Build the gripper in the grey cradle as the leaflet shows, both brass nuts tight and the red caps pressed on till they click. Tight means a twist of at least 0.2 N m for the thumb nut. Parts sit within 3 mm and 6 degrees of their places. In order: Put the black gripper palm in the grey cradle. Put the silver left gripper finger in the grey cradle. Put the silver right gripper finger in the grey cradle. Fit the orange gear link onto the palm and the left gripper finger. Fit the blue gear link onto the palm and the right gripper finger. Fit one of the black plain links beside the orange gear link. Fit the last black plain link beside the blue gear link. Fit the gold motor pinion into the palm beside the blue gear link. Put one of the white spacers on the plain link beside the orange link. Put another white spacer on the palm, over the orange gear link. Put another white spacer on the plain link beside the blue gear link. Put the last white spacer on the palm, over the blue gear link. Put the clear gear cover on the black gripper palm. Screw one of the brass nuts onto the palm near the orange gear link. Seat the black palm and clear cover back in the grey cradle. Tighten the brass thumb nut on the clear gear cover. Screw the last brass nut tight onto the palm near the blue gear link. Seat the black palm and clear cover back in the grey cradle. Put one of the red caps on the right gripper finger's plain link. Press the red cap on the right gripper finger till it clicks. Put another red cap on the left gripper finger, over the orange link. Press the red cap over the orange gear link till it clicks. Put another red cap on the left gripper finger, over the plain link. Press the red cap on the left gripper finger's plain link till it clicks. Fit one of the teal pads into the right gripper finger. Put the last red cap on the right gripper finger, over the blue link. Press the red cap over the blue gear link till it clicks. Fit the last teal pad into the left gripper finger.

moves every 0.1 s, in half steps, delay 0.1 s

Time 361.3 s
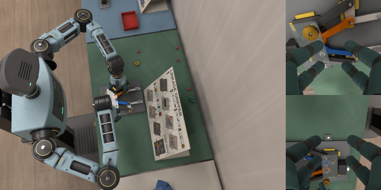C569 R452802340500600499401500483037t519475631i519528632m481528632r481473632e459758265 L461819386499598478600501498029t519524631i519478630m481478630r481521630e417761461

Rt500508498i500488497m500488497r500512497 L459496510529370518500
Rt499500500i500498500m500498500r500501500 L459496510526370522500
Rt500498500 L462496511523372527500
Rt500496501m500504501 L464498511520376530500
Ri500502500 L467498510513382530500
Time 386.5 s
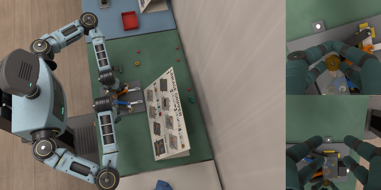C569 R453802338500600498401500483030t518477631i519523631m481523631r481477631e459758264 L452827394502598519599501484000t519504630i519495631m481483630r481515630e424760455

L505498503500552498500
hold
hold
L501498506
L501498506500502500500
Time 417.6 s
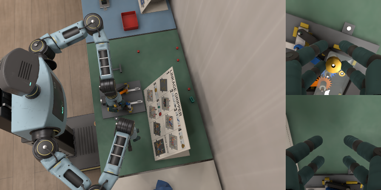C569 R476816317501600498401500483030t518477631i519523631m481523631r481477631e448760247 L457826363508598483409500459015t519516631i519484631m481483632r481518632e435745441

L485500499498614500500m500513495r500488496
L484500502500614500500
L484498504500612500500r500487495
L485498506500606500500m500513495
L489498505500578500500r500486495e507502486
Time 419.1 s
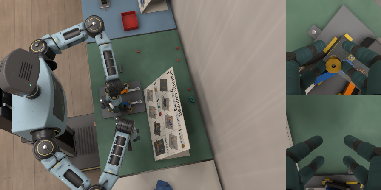C569 R476815317501600498401500483030t518477631i519523631m481523631r481477631e448760247 L453827363488598486423500564028t519522631i519478631m481482630r481519630e436747440

Lm500500498r500498497
Lm500499499r500499499
Lm500498500r500500499
Lm500497501r500501500
Lm500495502r500502501
Lm500495502r500503502
L498500500500498500500m500496502r500504502
L500500500500480500500r500504502
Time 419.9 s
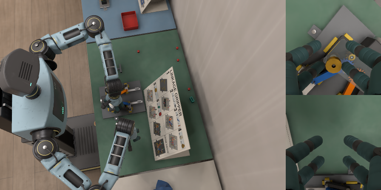C569 R476816317501600498401500483030t518477631i519523631m481523631r481477631e448760247 L453826363488598486423500564035t519525631i519475631m481477630r481521629e436747440

L501500498500458500500
L507500496500420500500
L512498497500386500500
L514498499500362500500
L515498501500352498500e496484507
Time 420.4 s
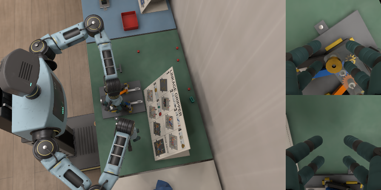C569 R476816317501600498401500483030t518477631i519523631m481523631r481477631e448760247 L454827363493598483406499533035t519526631i519475631m481474631r481525631e435747441

L514500505500348498500e499486502
L514500507498346499500e502488493
L513498509498346499500
L509498512500346498500
L508498517500346498500
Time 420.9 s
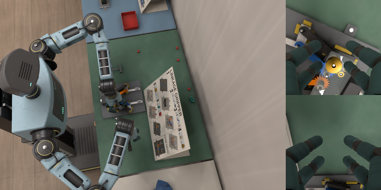C569 R476816317501600498401500483030t518477631i519523631m481523631r481477631e448760247 L458827364512598486423500436035t519526631i519475631m481474631r481525631e435744441

L504500517500346498500
L500500518500346498500
L496498517500344498500e515512470
L492498518500344500500
L490498517500346500500
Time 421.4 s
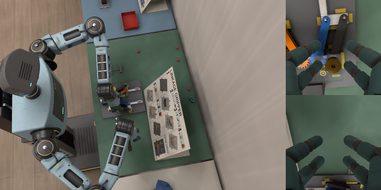C569 R476815317501600498401500483030t518477631i519523631m481523631r481477631e448760247 L459826367519598501507500400035t519526631i519475631m481474631r481525631e437746436

L487498514502346500500
L482500511502346500500
L482500509502346500500
L481500505502346500500
L480500501500346500500e501520496
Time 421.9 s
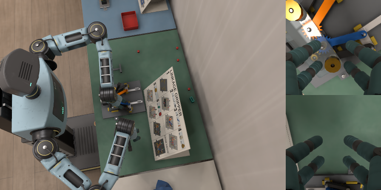C569 R476816317501600498401500483030t518477631i519523631m481523631r481477631e448760247 L457826370506598518595500467035t519526631i519475631m481474631r481525631e439751432

L479500497500346500500
L482498494500346500500
L484498492500346500500
L487500489500346502500
L488500486500352502500
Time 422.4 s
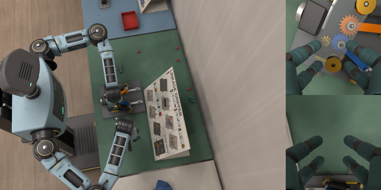C569 R476816317501600498401500483030t518477631i519523631m481523631r481477631e448760247 L453826369488598514575500566035t519526631i519475631m481474631r481525631e439755433

L491500490500386502500
L496498493500424500500
L497498497500454500500
L497500497500468500500
L497500497500472500500
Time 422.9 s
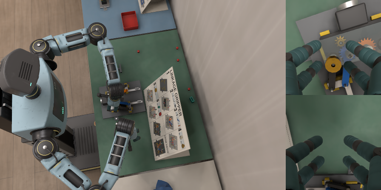C569 R476815317501600498401500483030t518477631i519523631m481523631r481477631e448760247 L452826367481598502511500599035t519526631i519475631m481474631r481525631e437757436

L498500499500474500500
L498498499500476500500
L498498499500476500500
L491498488498480500500e508464490
Re500500500 L486500483497482503500e518368456
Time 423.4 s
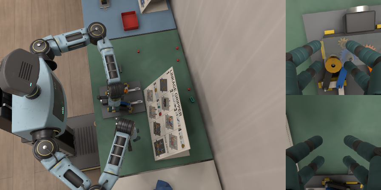C569 R476816317501600498401500483030t518477631i519523631m481523631r481477631e448760247 L452826366481598499493500600035t519526631i519475631m481474631r481525631e436758437

L497500497500476500500e513318437
L508498508501470498500e503342444
L514496513501472498500e495404462
Le494458485
hold
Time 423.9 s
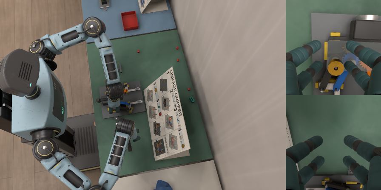C569 R476816317501600498401500483030t518477631i519523631m481523631r481477631e448760247 L451827365481598496477500597035t519526631i519475631m481475631r481526631e438733429

hold
hold
hold
Lt500492500i500509500m500509500r500491500
L496500501t500498499i500504499m500503499r500497499
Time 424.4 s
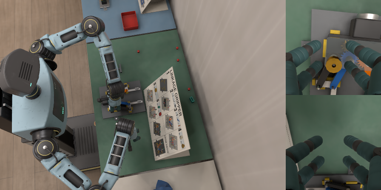C569 R476816317501600498401500483030t518477631i519523631m481523631r481477631e448761247 L452826365481598495474500596035t519526631i519475631m481475631r481526631e438731428

Lt500494499i500509498m500509498r500491498
Lt500496500i500505500m500505500r500495500
L499500502500502498500t500497501m500504501r500496501
Lt500497501i500503501m500498501r500502501
L499500502500506498500t500499500i500501500m500502500r500498500
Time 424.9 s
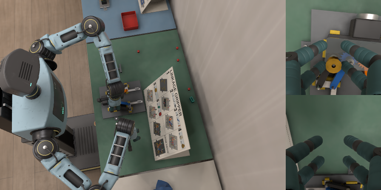C569 R476815317501600498401500483030t518477631i519523631m481523631r481477631e448761247 L452826365481598495474500597018t519518631i519484631m481481631r481519631e438731428

L497500503500510500500t500496498i500506497m500508497r500492497
L497500505500524500500t500493497i500512495m500515495r500485495
L498500507500542500500t500492496i500514494m500517493r500483493
L498498509500566500500t500494498i500510496
L498498511500586500500i500505498
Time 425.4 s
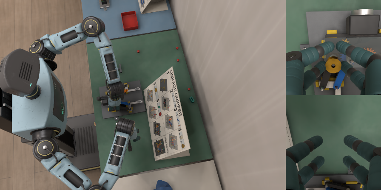C569 R476816317501600498401500483030t518477631i519523631m481523631r481477631e448761247 L452827366481598497485500599001t519511628i519494627m481483631r481518631e438732428

L499498513500600500500i500502499
L501498514500606500500
L503498514500610500500
L505498513500610500500
L507498511500610498500e504496483
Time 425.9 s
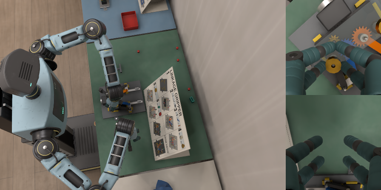C569 R476816317501600498401500483030t518477631i519523631m481523631r481477631e448761247 L452827368483598509549501587000t519509628i519496626m481483631r481518631e439734426

L509498510500610498500
L510498508500610498500
L510498506502610500500
L511498503502610500500
L511498502500610500500
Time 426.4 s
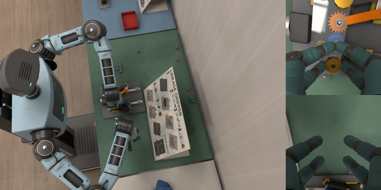C569 R476816317501600498401500483030t518477631i519523631m481523631r481477631e448760247 L455827370495598518597500523000t519509628i519496626m481483631r481518631e440733424

L510498500500612500500
L512498497500612498500
L511498495500610498500
L509498494500610498500e494490510
L508498492500610500500e493486514
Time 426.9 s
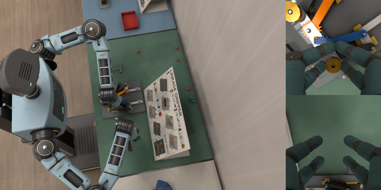C569 R476816317501600498401500483030t518477631i519523631m481523631r481477631e448760247 L457827370508598517590500456000t519509628i519496626m481483631r481517631e439732424

L506498492500610500500
L504498491500610500500
L503498489500610500500
L501498487500610500500
L499498488498610500500
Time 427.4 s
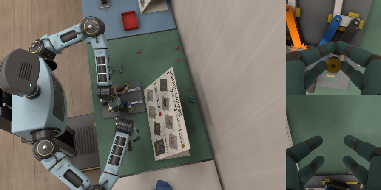C569 R476816317501600498401500483030t518477631i519523631m481523631r481477631e448760247 L459827368518598506528501404000t519509628i519496626m481483631r481517631e438731427

L497498488498610500500e491496521
L495498489498612500500
L493498487500612498500
L491498488500612498500
L489498490500610500500
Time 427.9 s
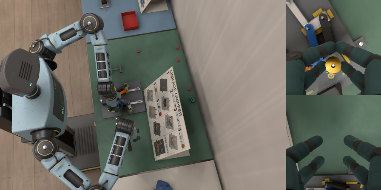C569 R476816317501600498401500483030t518477631i519523631m481523631r481477631e448760247 L459827365517598492453500411000t519509628i519496626m481483631r481517631e436730431

L487498491500610500500
L488498493498610500500m500516494
L486498495498610500500
L485498497498612500500
L485498497500612500500
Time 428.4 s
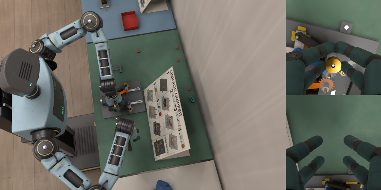C569 R476815317501600498401500483030t518477631i519523631m481523631r481477631e448760247 L457827363506598482405500467000t519509628i519496626m481483631r481517631e435733435

L484498500500612500500e503518503
L484498502500612500500
L484498504500612500500
L487498505500606500500
L489496505500578500500
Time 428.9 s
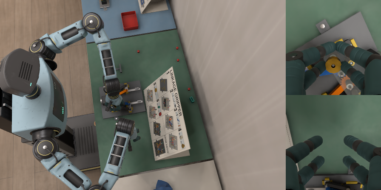C569 R476816317501600498401500483030t518477631i519523631m481523631r481477631e448760247 L454827363494598483406500535000t519509628i519496626m481483631r481518631e436737437

hold
hold
L496498501500506500500
L498498500
hold
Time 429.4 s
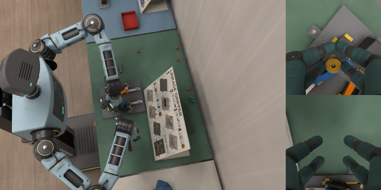C569 R476816317501600498401500483030t518477631i519523631m481523631r481477631e448760247 L453827363488598486423500564000t519509628i519496626m481483631r481518631e436739436

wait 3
Lt500500499i500501500m500515495r500486495
Lt500505501i500494502m500507497r500493497
Lt500512503i500484505m500497500r500503500
Lt500515503i500479504m500492500r500507500
Lm500491500r500508500
Lr500506500
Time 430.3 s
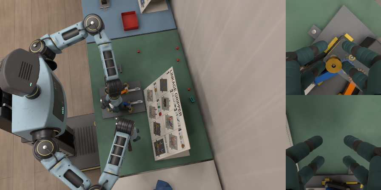C569 R476816317501600498401500483030t518477631i519523631m481523631r481477631e448760247 L453827363488598486423500564025t519522631i519481630m481478631r481522631e436739436

Lm500497500r500503500
hold
Lr500499500
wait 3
L498498500500492500500
L500498500500476500500
L504498499500448500500
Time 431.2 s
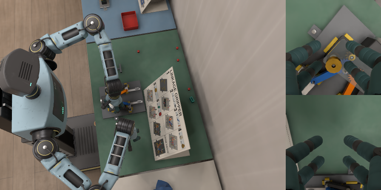C569 R476816317501600498401500483030t518477631i519523631m481523631r481477631e448760247 L453826363488598486422500563035t519526631i519474631m481474631r481525631e436739436

L508500498500410500500e495480503
L512500497500378498500e494470499
L514500499500358500500e495464495
L516498500500350498500
L515498504498348500500
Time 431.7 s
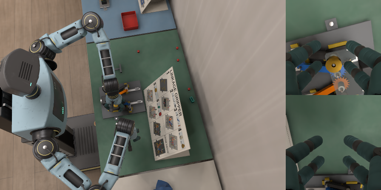C569 R476816317501600498401500483030t518477631i519523631m481523631r481477631e448760247 L455827363498598482400500508035t519526631i519474631m481474631r481525631e436735436

L513498509498346500500
L511498512498346499500
L508498515500344498500e507482469
L506498517500344498500e510488465
L504498517500344500500e512494464
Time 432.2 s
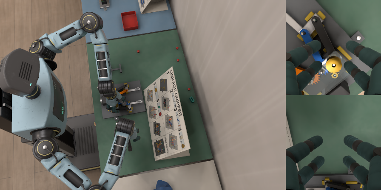C569 R476816317501600498401500483030t518477631i519523631m481523631r481477631e448760247 L459827364515598489443500418035t519526631i519474631m481474631r481525631e436730433

L500498518500346500500e512500466
L496500517502346500500e512504466
L492500516501346498500e511506470
L487500515501346498500e510508473
L485498514501346498500e509510479
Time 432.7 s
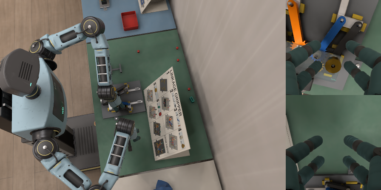C569 R476816317501600498401500483030t518477631i519523631m481523631r481477631e448760247 L459827369516598510553500415035t519526631i519474631m481474631r481525631e438730426

L482498511500346500500e508510482
L479500507500346500500
L481500505500346500500
L480500501502346500500
L481498497500346502500
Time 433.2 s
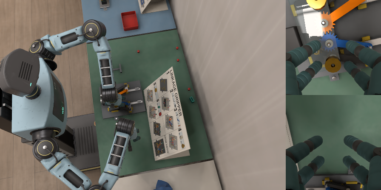C569 R476816317501600498401500483030t518477631i519523631m481523631r481477631e448760247 L455827370499598518600500505035t519526631i519474631m481474631r481525631e439731423

L482498492500346502500
L483498490500346500500e498502509
L486500487500346500500e495496514
L490500486500346500500e493490514
L494500485500346500500
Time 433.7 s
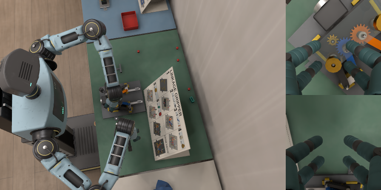C569 R476816317501600498401500483030t518477631i519523631m481523631r481477631e448760247 L452827368484598509545500589035t519526631i519474631m481474631r481525631e439732425

L497498486500364502500
L498498490499408502500
L499498494498450500500
hold
hold
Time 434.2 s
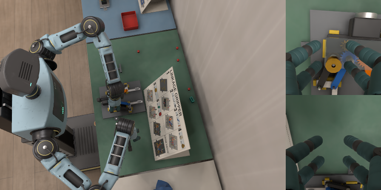C569 R476816317501600498401500483030t518477631i519523631m481523631r481477631e448760247 L452826365482598495475500597035t519526631i519474631m481474631r481525631e438730427

hold
hold
Lt500491500i500509500m500509500r500491500
L496500501t500498500i500503500m500503500r500497500
Lt500495499i500509498m500509498r500491498
Lt500495500i500504500m500505500r500495500
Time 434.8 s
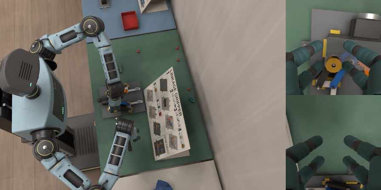C569 R476816317501600498401500483030t518477631i519523631m481523631r481477631e448760247 L452826365482598495474500596026t519521631i519479631m481478631r481521631e438730427

L499500502500502500500t500496500
Lt500497501i500502501m500498501r500502501
L499500502500506500500t500499500m500501500r500499500
L497500503500510500500t500497499i500505499m500507498r500493498
L497500503500524500500t500493497i500510496m500514495r500486495
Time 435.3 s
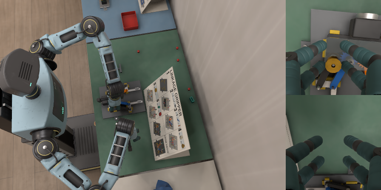C569 R476816317501600498401500483030t518477631i519523631m481523631r481477631e448760247 L452827365482598495475500597017t519517631i519483631m481480631r481520632e438730427

L497500505500542500500t500491496i500514494m500517493r500482493
L498498509500566500500i500511495m500516494
L498498511500586500500t500497499i500506498r500484494
L499498513500600500500i500502499
L501498514500608500500
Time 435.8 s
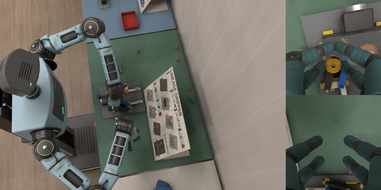C569 R476816317501600498401500483030t518477631i519523631m481523631r481477631e448760247 L452827366481598500500500600000t519509627i519495626m481482630r481518631e438731426

L503498514500610500500
L505498513500610500500
L507498511500610500500
L509498510500610498500
L510498508500610498500
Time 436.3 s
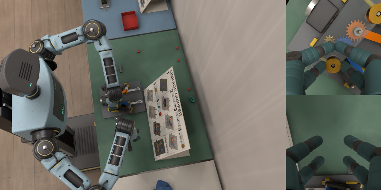C569 R476816317501600498401500483030t518477631i519523631m481523631r481477631e448760247 L453827369486598512567501574000t519509628i519495626m481482631r481517631e439733424

L510498506500610498500
L511498503500610500500
L511498502502610500500e499490496
L510498500500612500500e498490499
L512498499500612498500
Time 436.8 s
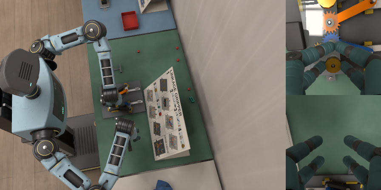C569 R476816317501600498401500483030t518477631i519523631m481523631r481477631e448760247 L455827370498598519600500508000t519509628i519495626m481482631r481517631e440733423

L510498498500610498500
L509498496500610498500
L508498492500610500500
L506498492500610500500
L506498490500610500500e493492514
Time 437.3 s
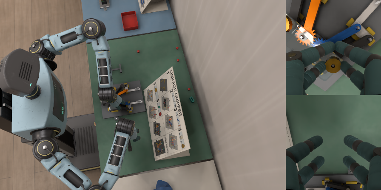C569 R476816317501600498401500483030t518477631i519523631m481523631r481477631e448760247 L458827370512598515577500437000t519509628i519495626m481482631r481517631e439731425

L503498489500610500500
L501498487500612500500
L499498488500610500500
L497498488498610500500
L495498489498610500500
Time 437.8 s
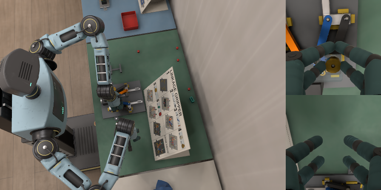C569 R476816317501600498401500483030t518477631i519523631m481523631r481477631e448760247 L459827367519598502505501400000t519509628i519495626m481482631r481517631e437730428

L493498489498612500500e491500523
L493498489500612498500
L491498490500610498500
L489498490500610498500
L488498493498610500500
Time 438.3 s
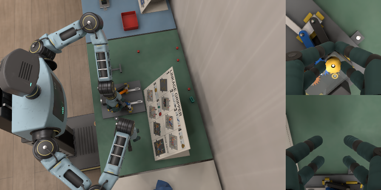C569 R476816317501600498401500483030t518477631i519523631m481523631r481477631e448760247 L459827364515598489441500420000t519509628i519495626m481482631r481517631e436730432

L486498495498612500500
L485498497498612500500
L485498497500612500500
L485498499500612500500
L484498502500612500500e504522501
